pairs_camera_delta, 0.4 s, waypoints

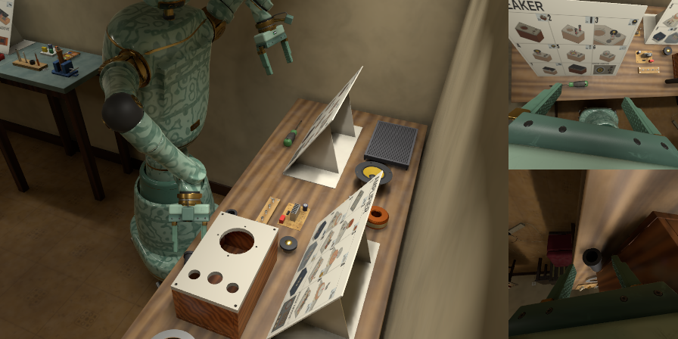R -181 219 1209, 1 100 -6, 100 -1 2, 66. L 86 -356 1472, 34 87 36, -61 49 -63, 110. Base. Camera 963, 0 -78 -62

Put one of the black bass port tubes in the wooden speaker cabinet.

R: position x=-1 y=+16 z=+14 rotation rx=+0.1 ry=+0.3 rz=-0.4 grip=-20 | L: position x=+0 y=+0 z=+0
